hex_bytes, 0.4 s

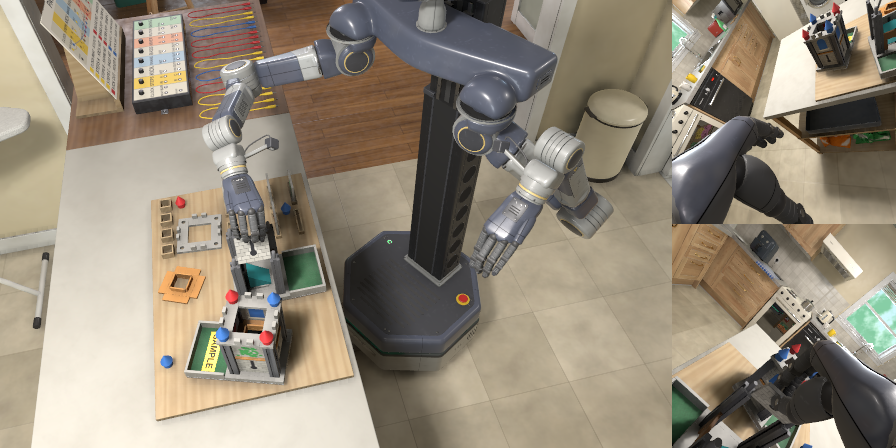R -209 991 806, 6 93 -36, 39 -36 -85, 1, tips 15 37 125, 21 54 126, 4 53 124, -13 49 122, -27 49 110. L 288 940 715, 0 100 0, 74 0 67, 96, tips 15 12 123, 21 -106 124, 4 -106 125, -13 -107 122, -28 -104 102. Base. Camera 1219, -3 77 64, 100 3 0

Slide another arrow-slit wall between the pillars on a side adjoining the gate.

7C489084AA5489384BFFF800800800800800800800800800800800800800800800800800800800800800000800800800800800800800800800800800800800800800800800800
